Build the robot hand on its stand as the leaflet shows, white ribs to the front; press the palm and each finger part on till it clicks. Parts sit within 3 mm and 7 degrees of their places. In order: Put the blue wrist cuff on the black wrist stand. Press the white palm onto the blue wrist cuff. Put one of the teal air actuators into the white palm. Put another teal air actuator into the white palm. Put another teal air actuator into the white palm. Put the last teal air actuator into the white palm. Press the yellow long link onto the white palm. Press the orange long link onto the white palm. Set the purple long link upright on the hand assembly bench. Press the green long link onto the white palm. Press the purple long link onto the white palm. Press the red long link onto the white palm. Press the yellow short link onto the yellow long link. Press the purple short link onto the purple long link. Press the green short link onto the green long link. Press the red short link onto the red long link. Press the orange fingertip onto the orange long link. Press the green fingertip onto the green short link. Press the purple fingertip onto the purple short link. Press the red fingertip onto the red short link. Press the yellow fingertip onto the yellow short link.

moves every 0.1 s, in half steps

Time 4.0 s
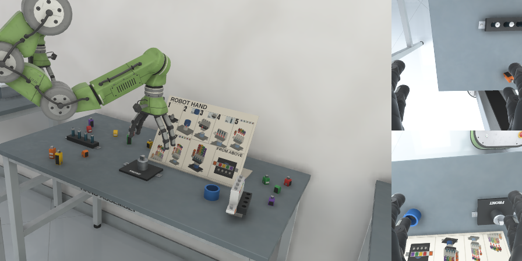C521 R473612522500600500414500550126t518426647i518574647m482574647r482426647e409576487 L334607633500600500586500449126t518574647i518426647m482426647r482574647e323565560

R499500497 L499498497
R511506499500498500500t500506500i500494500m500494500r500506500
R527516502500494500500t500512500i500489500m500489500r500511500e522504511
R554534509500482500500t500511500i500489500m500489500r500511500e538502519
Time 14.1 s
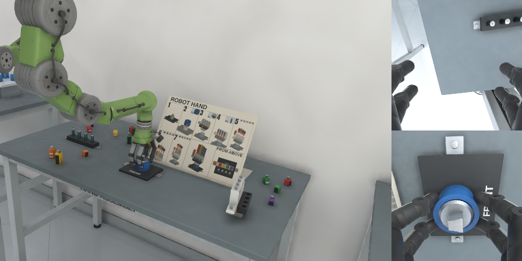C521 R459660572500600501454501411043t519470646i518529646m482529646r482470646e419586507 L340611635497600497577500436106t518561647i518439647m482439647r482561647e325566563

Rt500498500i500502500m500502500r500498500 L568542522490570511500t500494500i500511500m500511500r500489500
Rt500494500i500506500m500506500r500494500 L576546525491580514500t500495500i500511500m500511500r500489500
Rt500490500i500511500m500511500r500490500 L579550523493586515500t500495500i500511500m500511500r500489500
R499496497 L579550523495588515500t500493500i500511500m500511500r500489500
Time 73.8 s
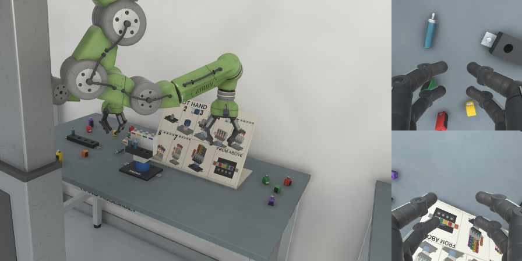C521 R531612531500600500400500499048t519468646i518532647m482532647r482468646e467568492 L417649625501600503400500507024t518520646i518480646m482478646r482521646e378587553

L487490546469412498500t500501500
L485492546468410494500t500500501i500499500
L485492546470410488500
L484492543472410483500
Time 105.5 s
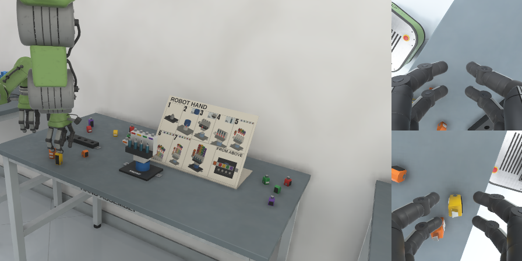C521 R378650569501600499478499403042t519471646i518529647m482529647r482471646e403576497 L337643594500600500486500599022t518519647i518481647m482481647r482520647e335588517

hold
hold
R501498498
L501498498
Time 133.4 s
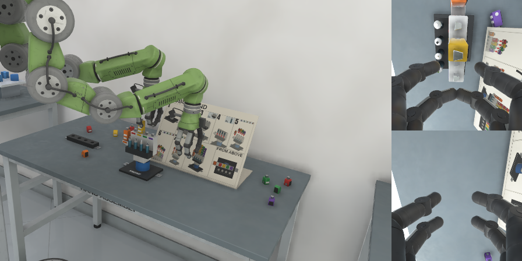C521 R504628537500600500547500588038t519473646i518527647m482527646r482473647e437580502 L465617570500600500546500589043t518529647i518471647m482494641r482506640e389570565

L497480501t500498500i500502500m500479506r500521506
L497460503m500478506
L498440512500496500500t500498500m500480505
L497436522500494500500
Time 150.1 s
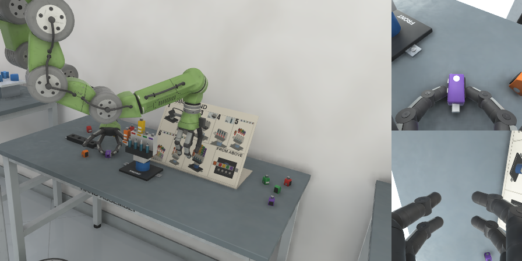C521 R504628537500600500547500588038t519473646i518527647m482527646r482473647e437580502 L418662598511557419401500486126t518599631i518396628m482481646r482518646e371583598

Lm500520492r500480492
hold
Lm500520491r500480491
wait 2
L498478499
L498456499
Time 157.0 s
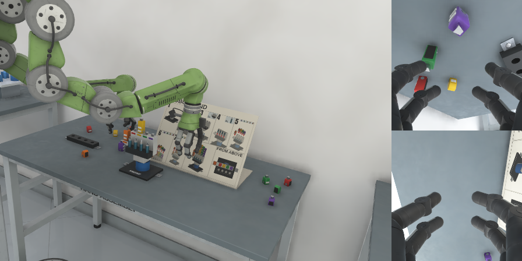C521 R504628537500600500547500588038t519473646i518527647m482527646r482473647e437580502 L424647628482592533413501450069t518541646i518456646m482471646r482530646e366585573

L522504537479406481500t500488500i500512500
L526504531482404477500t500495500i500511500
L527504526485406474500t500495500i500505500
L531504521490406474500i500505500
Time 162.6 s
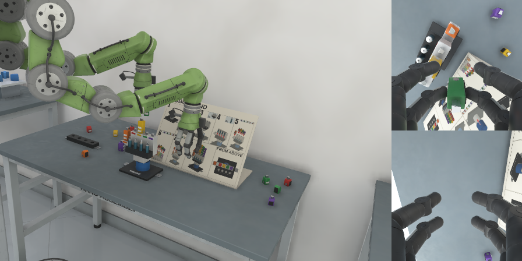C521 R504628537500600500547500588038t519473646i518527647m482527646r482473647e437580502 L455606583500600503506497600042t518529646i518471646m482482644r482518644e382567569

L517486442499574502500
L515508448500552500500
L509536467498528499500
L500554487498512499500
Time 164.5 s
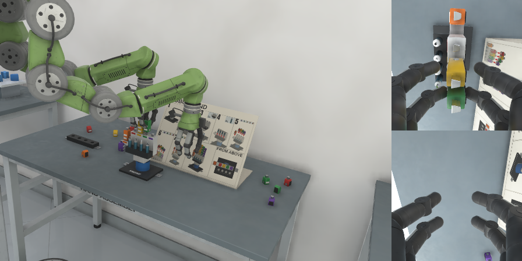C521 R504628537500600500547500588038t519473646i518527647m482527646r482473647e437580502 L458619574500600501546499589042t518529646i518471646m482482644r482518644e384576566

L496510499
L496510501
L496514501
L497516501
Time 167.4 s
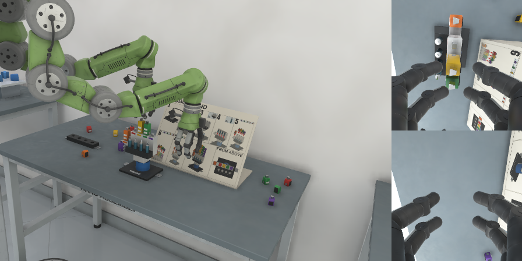C521 R504628537500600500547500588041t519471646i518529647m482529646r482471647e437580502 L457609576501600502539498592037t518527646i518474646m482482645r482517644e384570567

R492500518500494500500 L465468581499440502500i500499500m500492502r500508502
R484502537500486500500 L458476596497424501500m500493502r500507502
R475506563500468500500 L455484605498414499500m500496501r500505501
R468508586501448498500 L455488607500412500500
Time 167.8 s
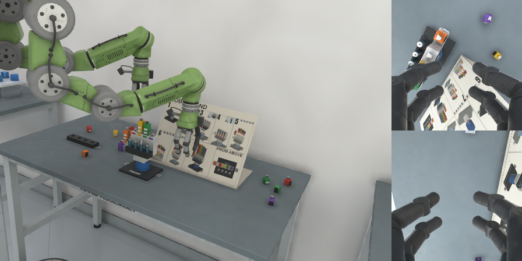C521 R502629544500600500537500593042t519471646i518529647m482529646r482471647e437579504 L450603595500600500490500599038t518527646i518473646m482474646r482525646e379564573

R460512609501426498500e499500523 L455488607502412501500e481462534
R455512624501414498500 L455488605500412500500e486468536
R447514632500410500500 L455490605500410500500e495484541
R438516631500410500500 L455490605500410500500
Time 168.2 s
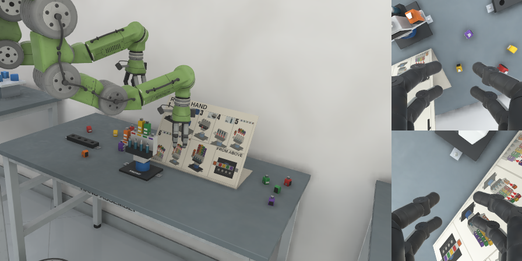C521 R493632568500600500481500598042t519471646i518529647m482529646r482471647e437577516 L441602617500600499432500574038t518527646i518473646m482473646r482527646e376559581

R426516623502408501500 L455488605502412501500
R411516612502408501500e480480556 L455488605502412501500e498488525
R395516596503408499500 L453488605502412501500
R387516583503410499500 L456486602500414500500
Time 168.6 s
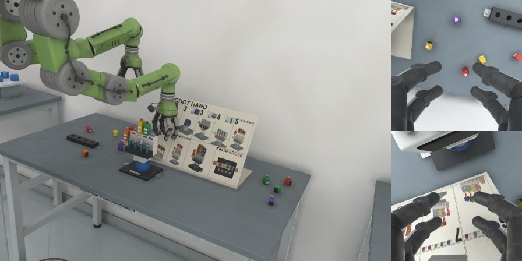C521 R476635592500600499425501567042t519471646i518529647m482529646r482471647e433574528 L432600639499600499402500519038t518527646i518473646m482473646r482527646e376555590

R384514565502416501500 L459488594503426499500
R383514548502428501500 L465490583503440499500
R378516540502454501500 L473492563502460501500
R373522536 L483492541502478501500
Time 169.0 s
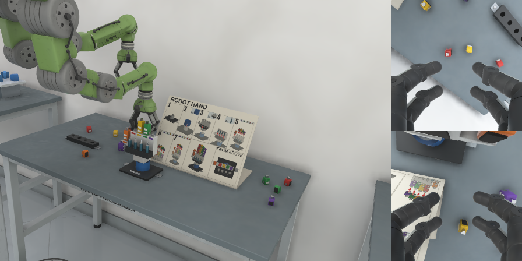C521 R452639604501600500403501523042t519471646i518529647m482529646r482471647e424575532 L425598657500600499403500475038t518527646i518473646m482473646r482527646e376550600

R375530535501496503500 L492496518
R387538531 L497498503503498499500
R420540520
R455536509
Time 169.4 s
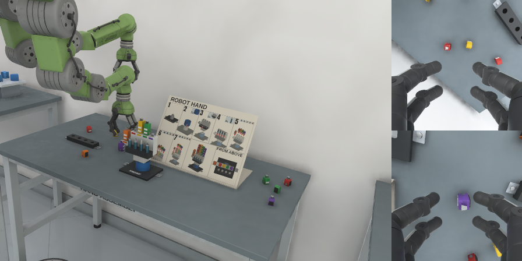C521 R429646611500600499402500521042t519471646i518529647m482529646r482471647e415577535 L424598660500600500404500471038t518527646i518473646m482473646r482527646e376550601

R482522503
hold
hold
hold
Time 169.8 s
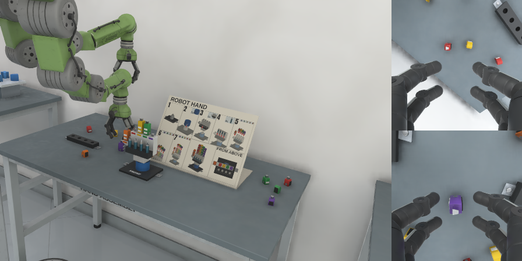C521 R427649612500600500402500521042t519471646i518529647m482529646r482471647e414578536 L424598660500600500404500471038t518527646i518473646m482473646r482527646e376550601

hold
hold
L500498494
hold
L502498494
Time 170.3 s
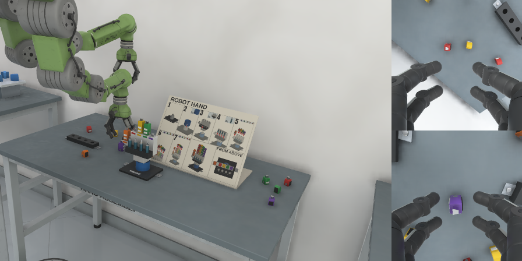C521 R427649612500600500402500521042t519471646i518529647m482529646r482471647e414578535 L424598659500600500404500471038t518527646i518473646m482473646r482527646e376550601

hold
hold
hold
R501518496
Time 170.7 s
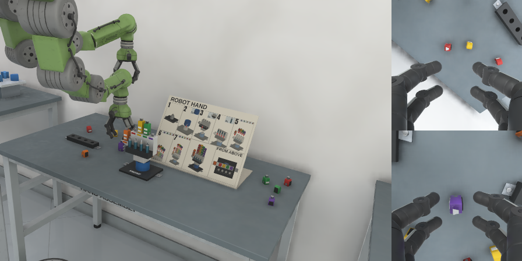C521 R427650612500600500402500521042t519471646i518529647m482529646r482471647e414578535 L424598659500600500404500471038t518527646i518473646m482473646r482527646e376550601

R501536496501500498500
R501550496
R501550498
R501542498
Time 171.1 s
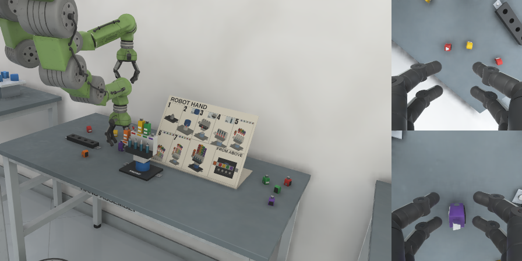C521 R427660611500600500402500521042t519471646i518529647m482529646r482471647e415579537 L424598659500600500404500471038t518527646i518473646m482473646r482527646e376550601

R499526497
R499512496
hold
hold
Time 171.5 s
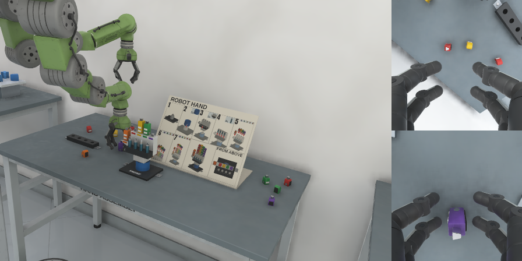C521 R427662611500600500402500521042t519471646i518529647m482529646r482471647e415580537 L424598659500600500404500471038t518527646i518473646m482473646r482527646e376550601

hold
Rm500491500r500509500
Rm500484498r500517497
Rm500479493r500521493
Rm500480492r500520492
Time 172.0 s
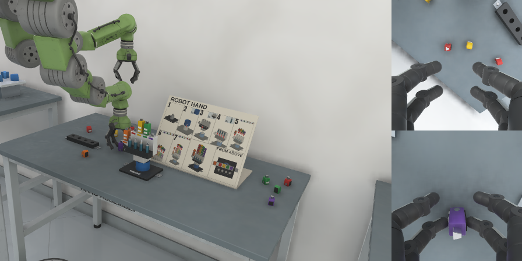C521 R427662611500600500402500521042t519471646i518529647m482519645r482482645e415580537 L424598659500600500404500471038t518527646i518473646m482473646r482527646e376550601

Rm500480491r500520491
hold
hold
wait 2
R499480497 L501516496t500502500i500498500m500498500r500502500
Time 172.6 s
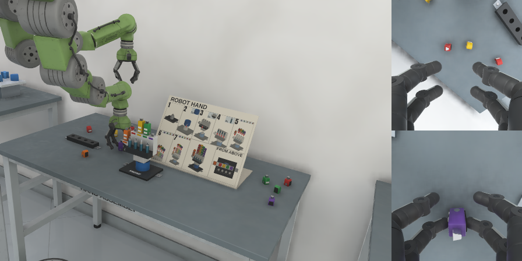C521 R427662611500600500402500521042t519471646i518529647m482518644r482482645e415580537 L424598659500600500404500471038t518527646i518473646m482473646r482527646e376550601

R501456498 L506542496
R506418494 L512580495500502500500m500498500
R516390488 L518610497
R530378480500504500500 L521632499502504501500
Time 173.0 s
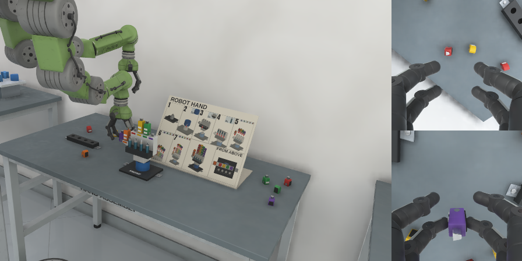C521 R429648611501600501402500521042t519471646i518529647m482518644r482482645e415579534 L427613659500600499404500472042t518529646i518471646m482471646r482529647e377557601

R541384471497514501500 L521640499
R547400465497540501500 L521640499503504499500
R550416462497568501500 L520630498
R555426455498586499500 L515596499e514536509
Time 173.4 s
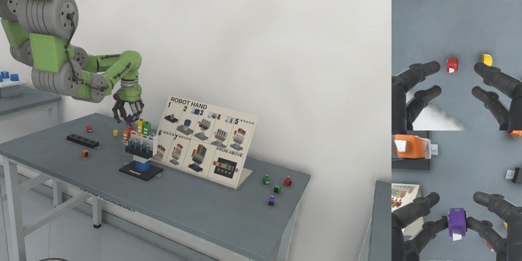C521 R438627605500600501411499545042t519471646i518529647m482518644r482482645e418575530 L431641659499600499403499474042t518529646i518471646m482471646r482529647e380567603

R561428448498594499500 L509562499503502499500
R562434440498594499500 L505528497
R561438436498594499500 L501508496
R557446428498594499500
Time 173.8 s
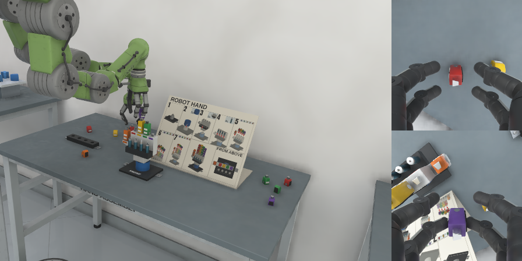C521 R450613594501600501457499590042t519471646i518529647m482518644r482482645e421574524 L433650659499600499403499475042t518529646i518471646m482471646r482529647e382570604

R556454424498596499500
R553464421498596499500
R547472419498590499500
R538488428498576499500
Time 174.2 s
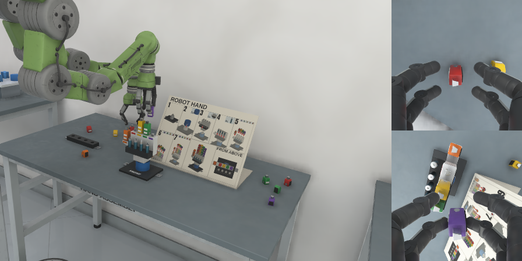C521 R461605578502600501521499598042t519471646i518529647m482518644r482482645e423572516 L432650659499600500403499475042t518529646i518471646m482471646r482529647e382570604

R527506442498558499500
R514532463496532501500
R506552481497512501500
R502556494
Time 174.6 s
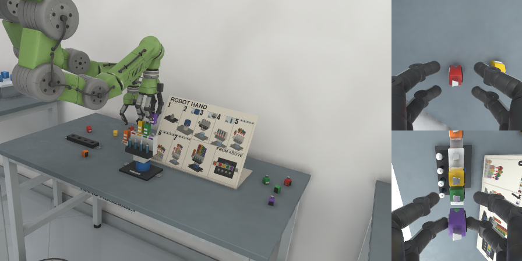C521 R464611570501600499546501589042t519471646i518529647m482518644r482482645e423576511 L432649659500600500403500475042t518529646i518471646m482471646r482529647e382570604

R499546497
R499526497
R499510496501500498500
R499498497
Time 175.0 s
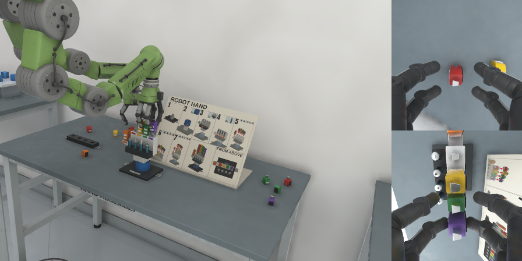C521 R465617570502600499546500589042t519471646i518529647m482518644r482482645e423581510 L433650660499600500403499475042t518529646i518471646m482471646r482529647e382570604

hold
R499498497
hold
R499500497
L500498500
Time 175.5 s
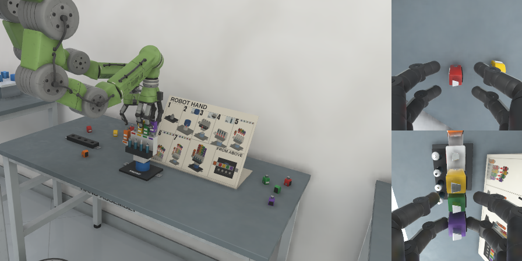C521 R465617570502600499546500589042t519471646i518529647m482518644r482482645e423581510 L432650659499600500403499475042t518529646i518471646m482471646r482529647e382570604

hold
hold
hold
R498504499 L499518497501500498500
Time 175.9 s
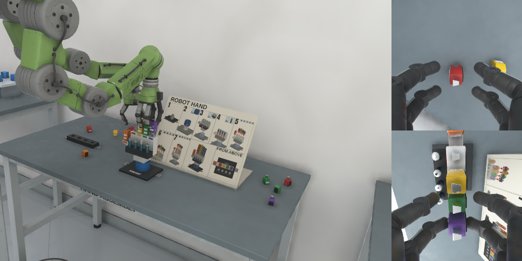C521 R465617570502600499546500589042t519471646i518529647m482518644r482482645e423581510 L433650660500600500403500475042t518529646i518471646m482471646r482529647e382570604

R498508499497498501500 L498536499
R498510499 L498550499
R499510497e500496500 L498548499
R499510497e497496497 L499540497
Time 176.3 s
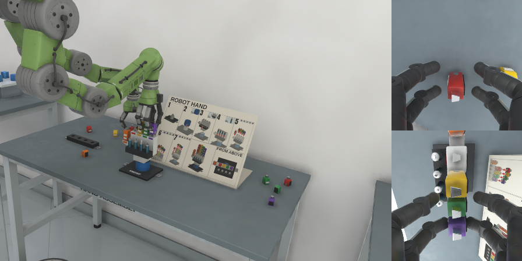C521 R464620570501600497546502589042t519471646i518529647m482518644r482482645e423581510 L432660660500600499403500475042t518529646i518471646m482471646r482529647e383571606

R499510497e499498497 L499526497
R499512497e500502500 L499512496
R499512497
R499514497 L499498497
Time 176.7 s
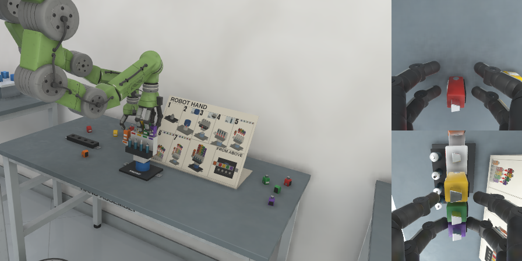C521 R464622570501600498546501589042t519471646i518529647m482518644r482482645e422581510 L433662660500600500403500475042t518529646i518471646m482471646r482529647e384573606

R499516497
R499522497
R499524497
R497522495
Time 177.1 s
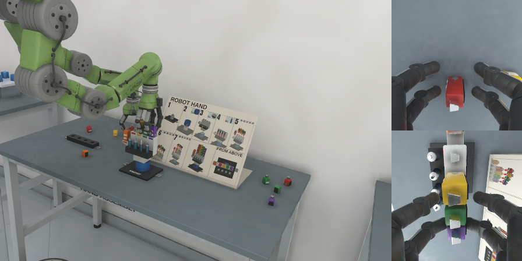C521 R465624570503600498546501589042t519471646i518529647m482517643r482482644e422582510 L432662660500600500403500475042t518529646i518471646m482471646r482529647e384572606

R497516495
R497500495
R497490495
R497484495
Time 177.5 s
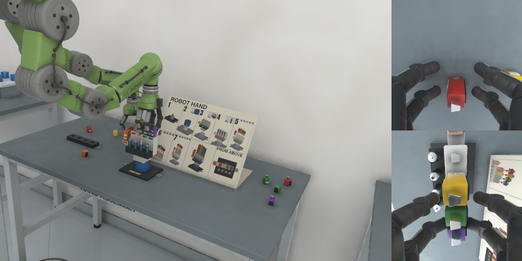C521 R465624570501600498546501589042t519471646i518529647m482518644r482482645e422583510 L433663660500600500403500475042t518529646i518471646m482471646r482529647e384573606

R497478497
R499478497
hold
hold
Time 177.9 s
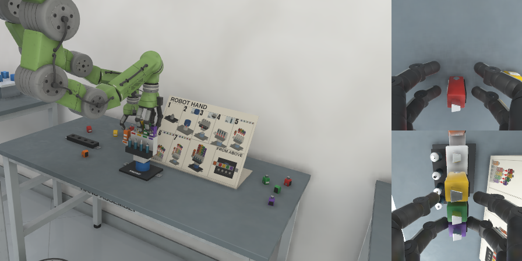C521 R464622570501600498546502589042t519471646i518529647m482519645r482483645e422581510 L433663660500600500403500475042t518529646i518471646m482471646r482529647e383573606

hold
Lm500509500r500491500
Lm500517497r500483497
Lm500521493r500479493
Lm500520492r500480492
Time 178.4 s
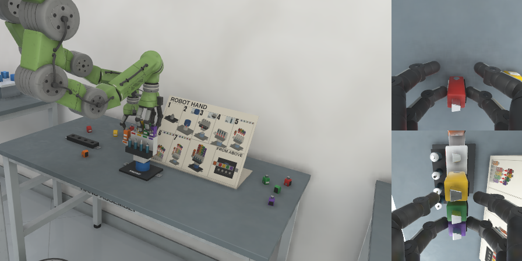C521 R464622570501600498546502589042t519471646i518529647m482519645r482482645e422581510 L433663660500600500403500475042t518529646i518471646m482481645r482519645e383573606

Lm500520491r500480491
hold
R499492497501500498500
hold
hold
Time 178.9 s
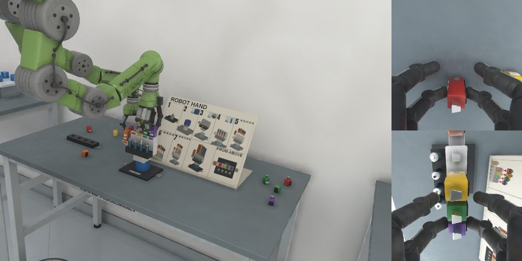C521 R464622570501600498546501589042t519471646i518529647m482519645r482482645e422581510 L433663660500600500403500475042t518529646i518471646m482482644r482518645e383573606

hold
hold
hold
L497496497
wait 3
R498494499m500490496r500510496
R498498499m500499500r500501500
R499498497m500501500r500499500
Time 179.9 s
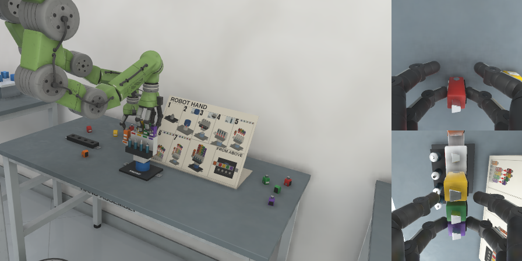C521 R465622570501600498546501589042t519471646i518529647m482519645r482481646e422582510 L432662660500600500403500475042t518529646i518471646m482482644r482518645e383573606

R497500497t500501500i500499500r500501500 L499494497
Rt500502500i500498500r500502499 L499480496500502500500
R499500497 L499460489500506500500
R499484497m500499500 L504438470500522500500
